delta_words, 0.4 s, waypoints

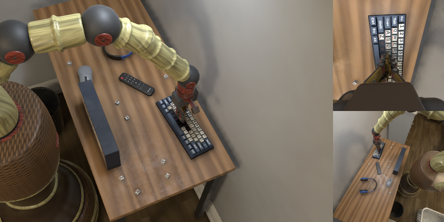R 133 1351 801, 1 100 1, 87 -1 50, 0. Base. Camera 1401, 4 85 52, 100 -5 0

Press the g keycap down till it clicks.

R right 2 up 3 tipnear 1 B500500500
